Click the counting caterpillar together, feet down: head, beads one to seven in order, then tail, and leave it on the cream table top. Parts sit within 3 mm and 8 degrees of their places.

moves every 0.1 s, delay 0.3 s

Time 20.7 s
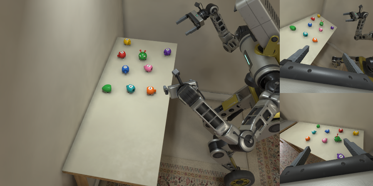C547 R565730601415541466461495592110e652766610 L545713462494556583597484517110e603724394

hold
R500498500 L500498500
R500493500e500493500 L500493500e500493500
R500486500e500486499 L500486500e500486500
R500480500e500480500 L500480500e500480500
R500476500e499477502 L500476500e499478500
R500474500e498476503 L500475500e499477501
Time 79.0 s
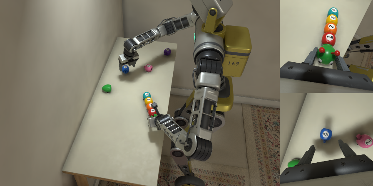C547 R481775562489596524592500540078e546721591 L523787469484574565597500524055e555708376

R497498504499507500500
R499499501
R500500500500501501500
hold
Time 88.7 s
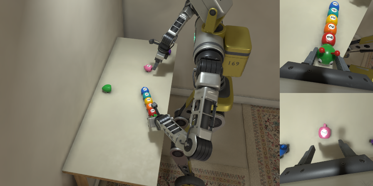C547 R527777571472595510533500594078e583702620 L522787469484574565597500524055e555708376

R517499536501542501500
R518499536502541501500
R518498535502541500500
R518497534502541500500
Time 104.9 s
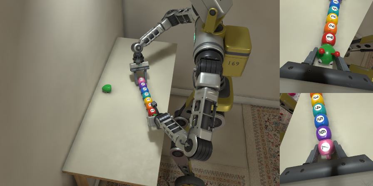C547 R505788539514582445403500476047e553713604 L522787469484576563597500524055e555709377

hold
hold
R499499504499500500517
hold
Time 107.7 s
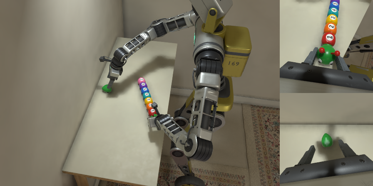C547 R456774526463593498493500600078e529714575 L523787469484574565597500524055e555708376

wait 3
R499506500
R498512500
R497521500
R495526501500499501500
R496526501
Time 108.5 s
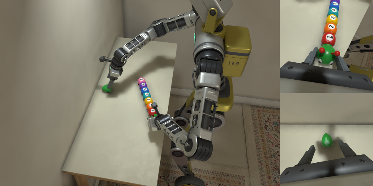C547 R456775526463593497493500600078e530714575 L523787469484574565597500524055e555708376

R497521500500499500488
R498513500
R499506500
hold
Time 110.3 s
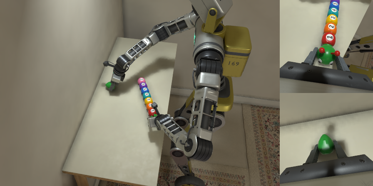C547 R461786532463593506517500599047e533719574 L523787469484574565597500524055e555708376

R553502538500540499500e522503525
R548503532500538499500e518501519
R541503523500534499500e512497514
R531504512501526499500e503495508
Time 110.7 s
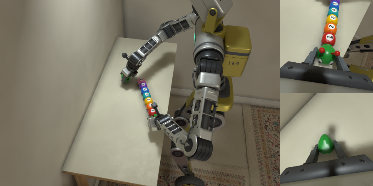C547 R483786549472593526570501571047e544724586 L523787469484574565597500524055e555708376

R521504502501518499500e498496502
R511503498500510500500e498499499
R504502497499504500500
R501502498
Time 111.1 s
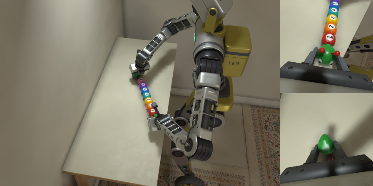C547 R499787557487592536594500534047e550723593 L523787469484574565597500524055e555708376

hold
hold
hold
R501500497
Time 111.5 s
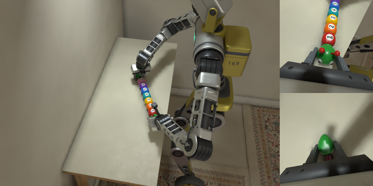C547 R501788556489593536596500528047e549723593 L523787469484574565597500524055e555708376

R501500494501500500500e494498497
R502500492e491496497
R502500491e492496497
R502500490
R502500490
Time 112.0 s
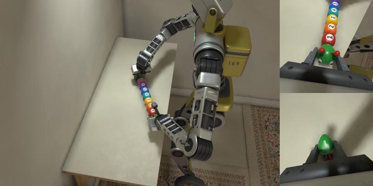C547 R501788555489592537596500528047e548723592 L523787469484574565597500524055e555708376

R503500488 L498500506
R504500486 L497499511
R504500482 L496499515
R504500479e494500492 L495499519
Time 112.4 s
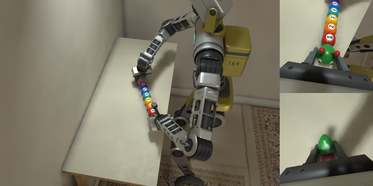C547 R502788551489592537596500527047e546722590 L523787469484574565597500524055e555708376

R505500478e494499494 L495499520
R504500480e496500496 L496499518
R503500487e497497501 L498499510
R501500494e499495506 L500499503
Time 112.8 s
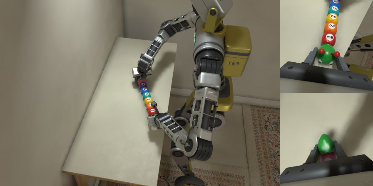C547 R502788550489590541597500526047e544722588 L522787469485577562597500524055e555709377

R500500500 L500499500
R499500504 L500499499
R499500505 L500500498
hold
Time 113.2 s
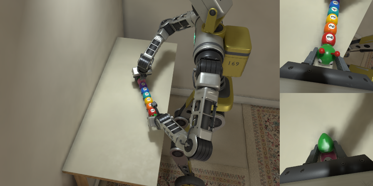C547 R502788550489592538596500527047e543721589 L522787469484575564597500524055e555709377

hold
hold
R499499504500499500517 L500500496499500500517
hold
R500499501 L501498498
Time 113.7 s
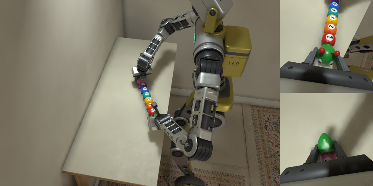C547 R502788550490593536596500527046e544720591 L522787469484574565597500524055e555709376

R500498500 L501498499
R500495500 L500496498
R501490499501500500521 L501490497500500499513
R503475496 L503476491
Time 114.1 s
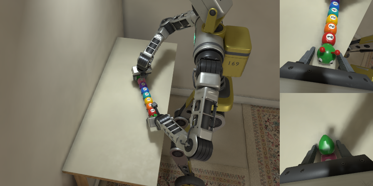C547 R502788551490593536596500527063e544720591 L523786468484574565597500524072e555708376

R506459492500500500500e490483506 L505463485
R512452490e487476508 L510458478
R518454490e485473506 L513459475
R517461491e486475504 L511465478
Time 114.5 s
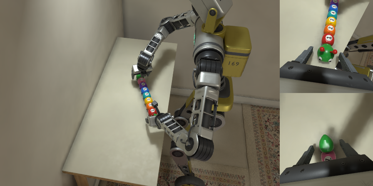C547 R503782550489592537596500528084e543718592 L523781466485575565597500524085e555703374

R512469494e487477502 L508473484
R506481496e490482500 L505483490
R502490498e494488500 L503491495
R501497499
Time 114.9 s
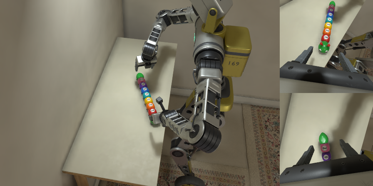C547 R509763546489592536596501528084e537708595 L528764457484575565597500524085e555677369

hold
hold
R500500500
hold
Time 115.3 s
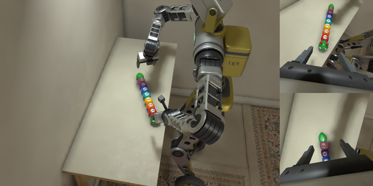C547 R511757545489592537596500528084e534702595 L529759454485575565597500524085e554668369

hold
hold
hold
hold
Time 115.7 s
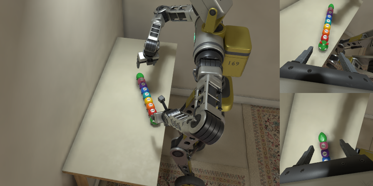C547 R511757545490592537596500528084e534702595 L529759454485575565597500524085e554668369

hold
hold
hold
hold
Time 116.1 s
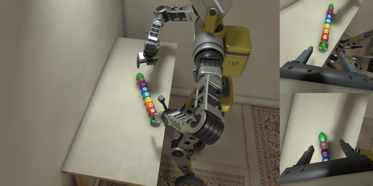C547 R511757545490592537596500528084e534702595 L529759454485575565597500524085e554668369

done
